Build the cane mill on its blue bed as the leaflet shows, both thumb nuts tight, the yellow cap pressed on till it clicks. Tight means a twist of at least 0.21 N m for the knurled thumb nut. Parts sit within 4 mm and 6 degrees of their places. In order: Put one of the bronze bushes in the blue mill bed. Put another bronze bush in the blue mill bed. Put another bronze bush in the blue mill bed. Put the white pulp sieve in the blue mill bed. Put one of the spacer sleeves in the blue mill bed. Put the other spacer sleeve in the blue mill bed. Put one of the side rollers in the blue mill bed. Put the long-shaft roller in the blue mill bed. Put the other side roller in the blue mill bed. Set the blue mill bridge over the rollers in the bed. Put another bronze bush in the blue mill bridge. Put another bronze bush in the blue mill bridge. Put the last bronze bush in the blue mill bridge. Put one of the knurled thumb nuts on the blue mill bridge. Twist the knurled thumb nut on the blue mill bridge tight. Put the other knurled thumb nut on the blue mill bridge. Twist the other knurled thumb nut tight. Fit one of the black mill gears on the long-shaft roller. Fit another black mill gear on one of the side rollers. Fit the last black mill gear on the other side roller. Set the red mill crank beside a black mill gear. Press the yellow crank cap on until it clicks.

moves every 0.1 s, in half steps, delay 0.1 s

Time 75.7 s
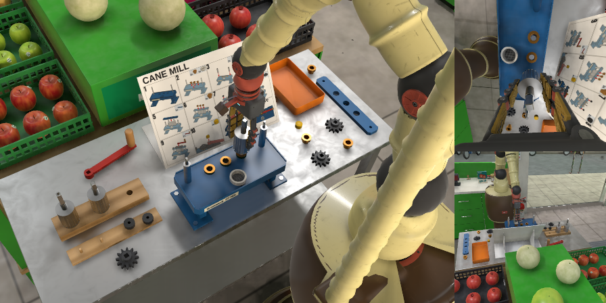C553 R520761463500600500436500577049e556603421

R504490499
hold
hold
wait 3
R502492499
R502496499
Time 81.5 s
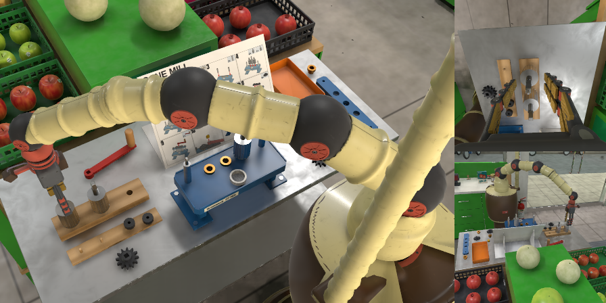C553 R400773418500600500448500586067e492655398

hold
hold
hold
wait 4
R505516497
R506534493
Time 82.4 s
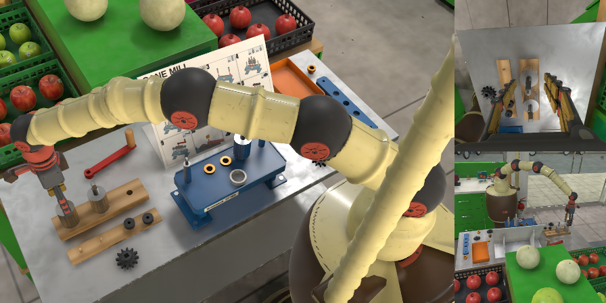C553 R400774418500600500448500586067e492655398

R506546493
R501540496
R502538499
R504532499
R506518500
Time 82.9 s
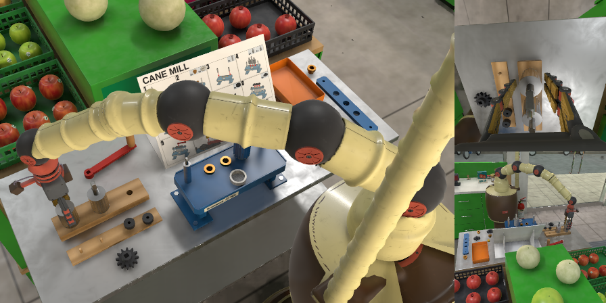C553 R400786417500600500448500586067e490663398

hold
hold
R502494499500500500460
R502496499500500500460
R502496499500500500460
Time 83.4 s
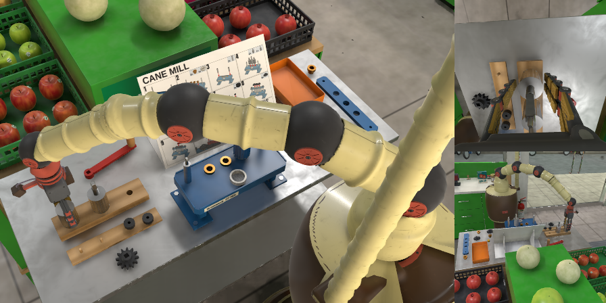C553 R400788417500600500448500586067e489665398

hold
R504496499499500502460
R504496499499500502460
R504494499500500500460
R504494499500500500490
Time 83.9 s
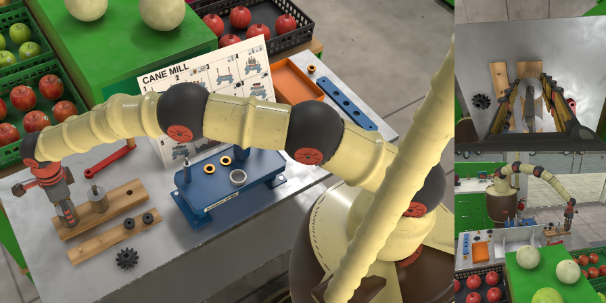C553 R400788417499600500448500586049e490664398

R504494499500500500490
R504494499500500500490
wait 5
R504464499
R504430499
R500390500
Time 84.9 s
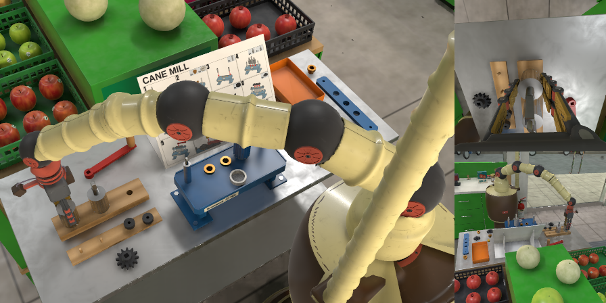C553 R401788417500600500448500586049e490663398

R502372501
R510366509
R521376519
R538390534
R553406545
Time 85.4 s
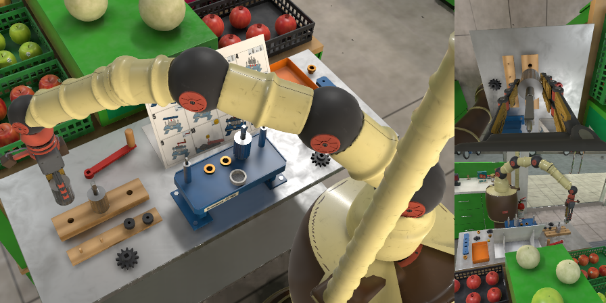C553 R403760419500600500448500586049e497643398

R563416554
R569424556
R579446557
R585466557
R592490555
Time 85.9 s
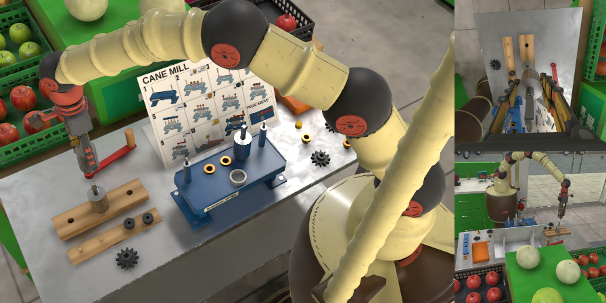C553 R423742434499600499448500586049e510624403

R593500551
R596502548
R598496544
R601490539
R605486533
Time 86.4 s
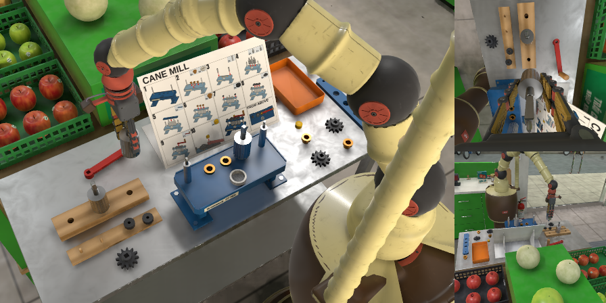C553 R448745447499600499448500586049e524614409

R606484530
R607486526
R607490519
R606490515
R608492509
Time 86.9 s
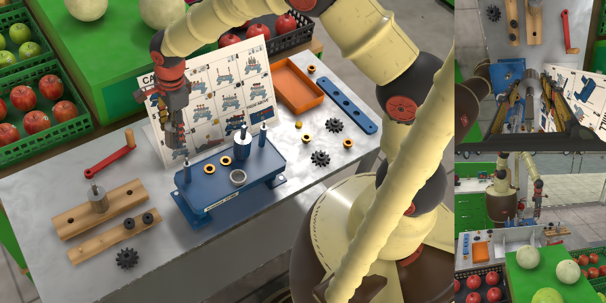C553 R476745454499600500448500586049e540604412

R608494507
R608500503
R598504500
R574512497
R547518497
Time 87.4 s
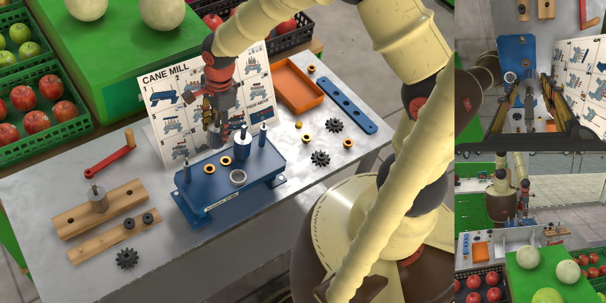C553 R504747456499600500448500586049e554598411

R525524499
R515524498
R511524499
R509522498
R507522498
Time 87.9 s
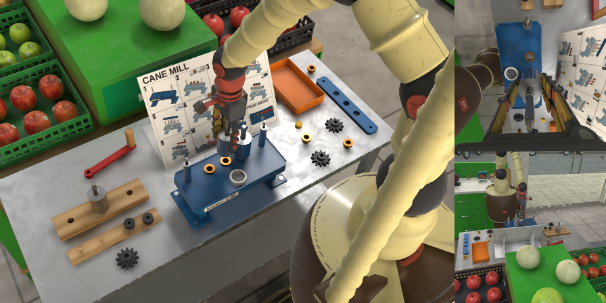C553 R509756456500600500448500586049e553601414

R504520499
R502510501
R502498501
hold
hold
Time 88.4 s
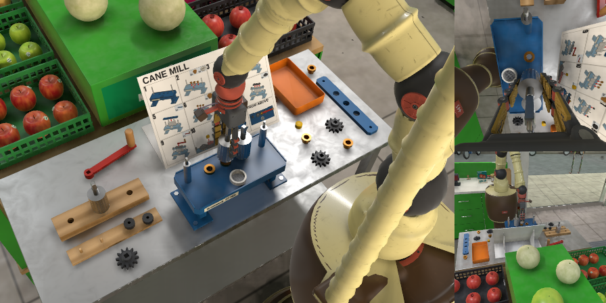C553 R509762456500600500448500586049e551604417

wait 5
R502490499
hold
hold
hold
R504492501
R504496501
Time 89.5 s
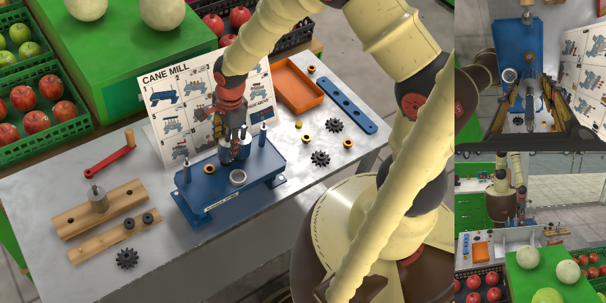C553 R509762455500600500448500586049e551604417

R504498501
R504498499
R502498499
R502498499
R502498501
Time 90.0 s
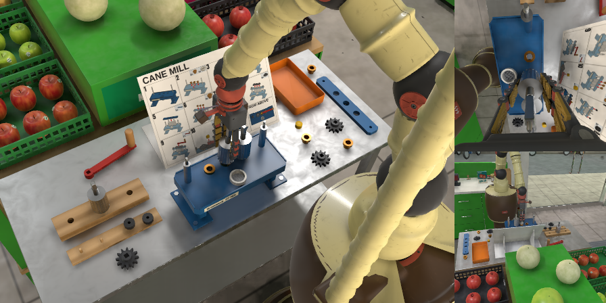C553 R509764456500600500448500586049e550605418

R502496501
R502496499
R502498499
R502500499
R501500498
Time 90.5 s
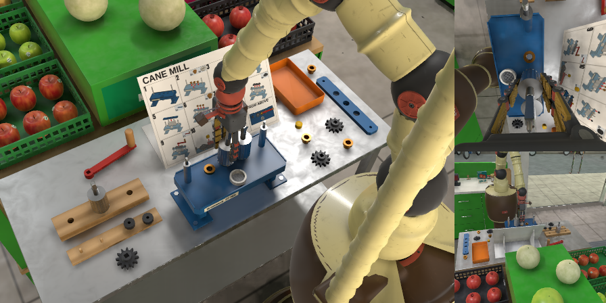C553 R509766456500600500448500586049e549607419

R501500498
R502504499500500500515
R502500499
R502496499
hold
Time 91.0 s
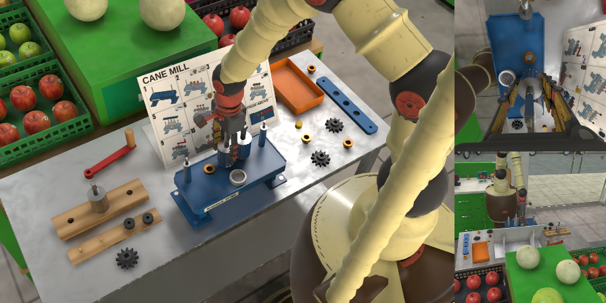C553 R509768456500600500448500586049e547608420

hold
R504498499
hold
hold
R502466499
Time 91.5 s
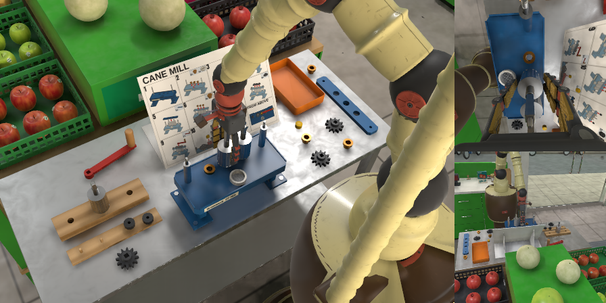C553 R509768456500600500448500586064e547608420

R502432499
R502406499
R502398499
R494394498
R483400495
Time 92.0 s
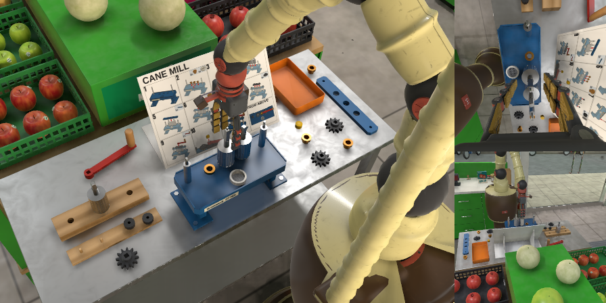C553 R509748455500600500448500586064e556598412

R454428486499504498500
R423458477498508499503
R404490471498508499500
R402508471500508500500
R405520469500508500500
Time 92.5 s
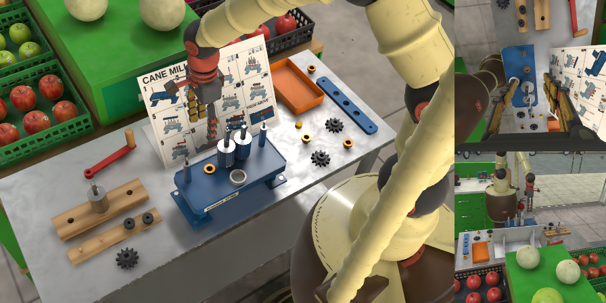C553 R491736450501600500453500588064e555594406

R407522470499508502504
R409526471499508502500
R409530471499508502500
R409534471499508502500
R407532470499508504500
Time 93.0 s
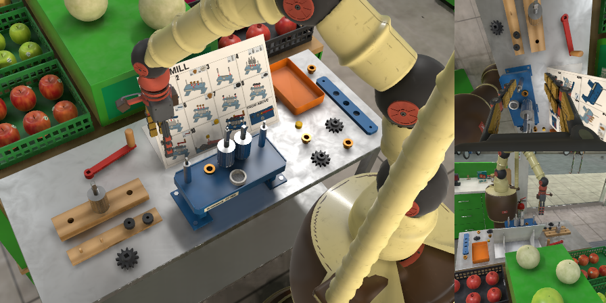C553 R465743443502600500460501592068e536604407

R407532470499508504500
R409532471501508502500
R411534471501508502500
R408534473501506504500
R410538473499506504500
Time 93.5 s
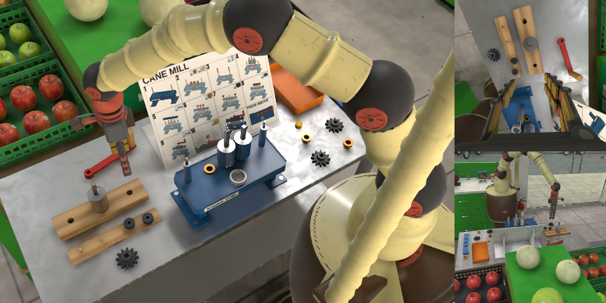C553 R439753435501600500467500594068e518618405

R416542473499508502500
R437544479
R458544485501504502500
R478542491
R489542495
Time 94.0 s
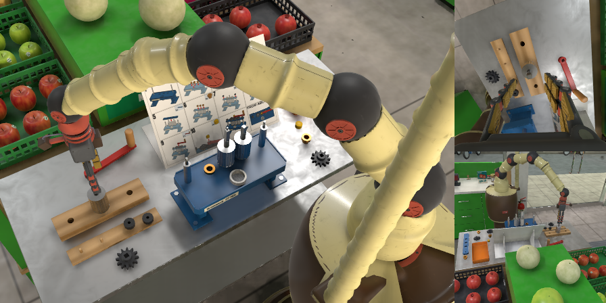C553 R421765430502600500471500596068e504635404

R497540497
R501536498
R502522499499500502500
R504508501
hold
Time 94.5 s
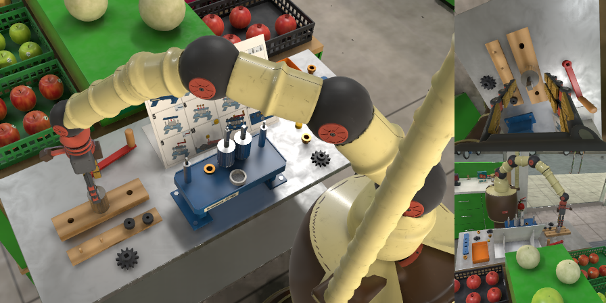C553 R419774429501600500471500596068e501642404

hold
hold
hold
R503514497500502500500
R504532493
R504544495
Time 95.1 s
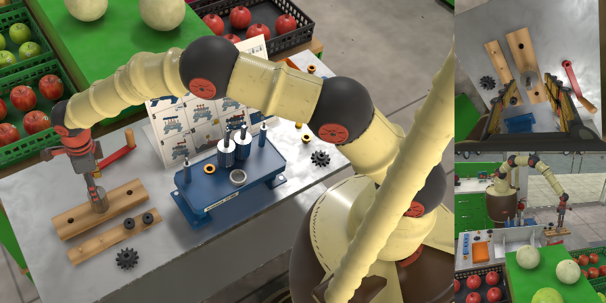C553 R419776429500600500472500596068e500643404

R502540499
R504536499
R504532499
R502516499
hold
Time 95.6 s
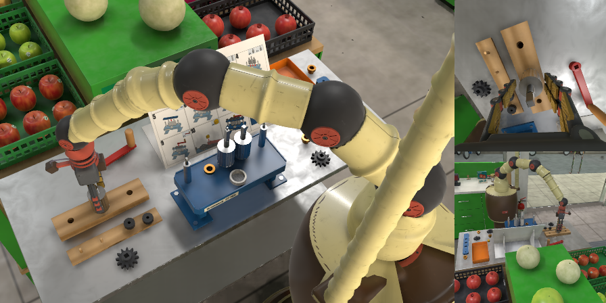C553 R419787429501600500472501596068e497651405

hold
R504496499499500502460
R502496501499500502460
R502496501500500500460
hold
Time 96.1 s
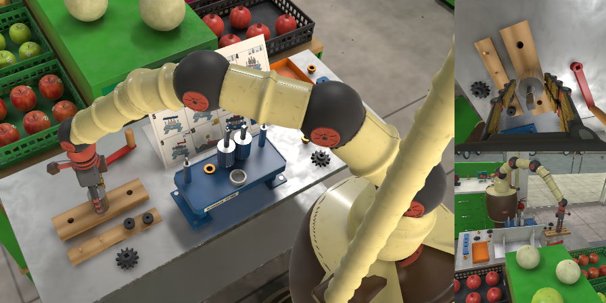C553 R420788428500600499472501596068e497651405

hold
R502496499502500501460
R504496499502500501460
R504496499499500502490
R504496499499500502490
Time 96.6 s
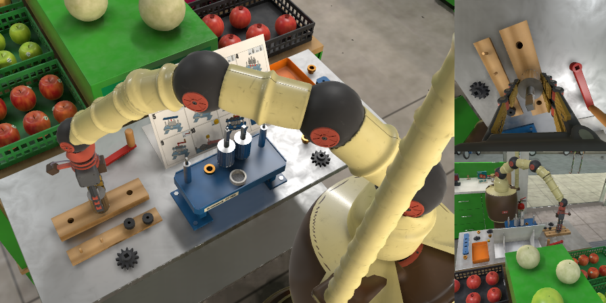C553 R419788429500600500472500596049e497651405

R504496499500500500490
hold
hold
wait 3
R504470499
R504446499
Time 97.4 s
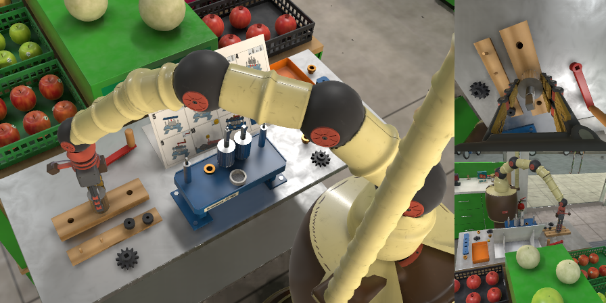C553 R419788429500600500472500596049e497651405

R507424506
R516412515
R538416532500496500500
R555426548500492500500
R567436555500492500500
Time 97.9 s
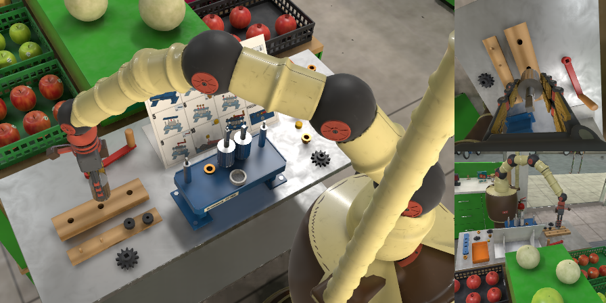C553 R424773432500600500471500596049e504638406

R569436554500492500500
R573432549500492500500
R577432544500492500500
R581432537501492498500
R585434532501492498500
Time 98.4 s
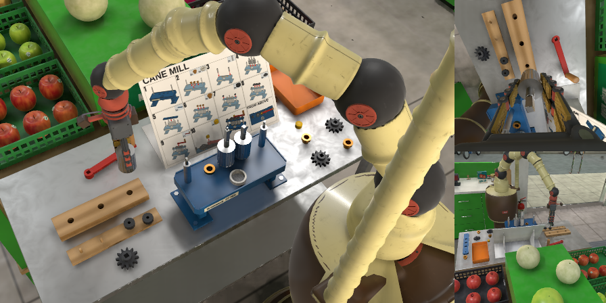C553 R443759446499600500464500593049e518622411

R586436528501492498500
R585436521500490500500
R588434514500490500500
R590436506501492498500
R595446497501492498500
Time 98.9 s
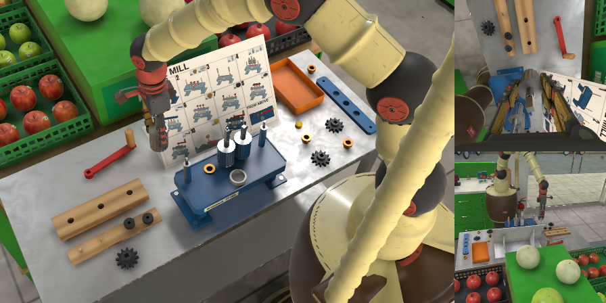C553 R466744452499600500456500590049e536606411

R597462489501490498500
R598488486499490498500
R593514482498492499500
R571550486500494500500
R545570490501496498500
